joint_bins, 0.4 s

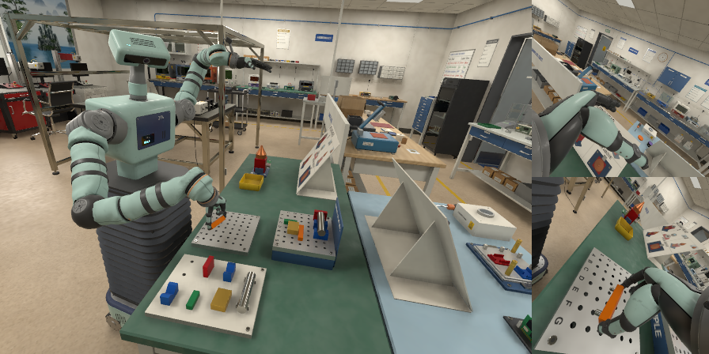R joints 42 44 -20 94 113 -102 -14, 498 -195 68, 2 0 -100, 16 99 0, 44, tips 13 1 104, 13 79 106, 5 38 53. L joints 24 136 23 125 -125 73 -39, 446 271 534, 88 -37 -28, -39 -92 0, 81, tips 13 10 103, 18 -89 104, 3 -89 105. Torso joints 258. Base. Camera 858 -808 548, -29 87 -41, 94 34 7

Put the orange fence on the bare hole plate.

108 122 143 160 92 146 90 92 128 128 128 128 128 128 128 128 128 128 128 128 128 128 128 128 255 128 128 128 128 128 128 128 128 128 128 128 128 128
